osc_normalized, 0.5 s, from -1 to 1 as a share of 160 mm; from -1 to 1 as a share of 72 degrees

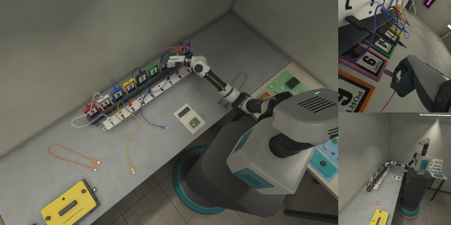R 647 -277 194, 97 -25 -7, 25 97 1, 0, tips 17 39 107, 19 52 109, 7 46 62, -10 43 56, -22 42 51. Base. Camera 180 305 1143, 22 -31 -93, -80 -60 1

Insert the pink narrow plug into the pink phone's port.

[-0.007, 0.004, -0.046, 0.000, 0.000, 0.000, 1.00, 0.000, 0.000, 0.000, 0.000, 0.000, 0.000, 0.000, 0.000, 0.000, 0.000, 0.000, 0.000, 0.000, 0.000, 0.000, 0.000, 0.000, 0.000]
